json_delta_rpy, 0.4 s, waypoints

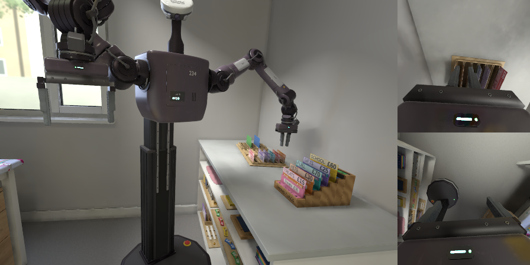R 318 -382 1135, 0 0 -100, 0 -100 0, 110. L 219 657 931, 0 -1 -100, -58 -81 0, 20. Base. Camera 820 -428 1198, -79 59 -19, 59 81 4

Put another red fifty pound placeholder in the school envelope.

{"right": {"position": {"x": 0.1, "y": 0.3, "z": 0.1}, "rotation": {"roll": 0.1, "pitch": 0.0, "yaw": 0.0}}, "left": {"position": {"x": -77.7, "y": 49.6, "z": -37.4}, "rotation": {"roll": 0.1, "pitch": 0.0, "yaw": -1.8}}}
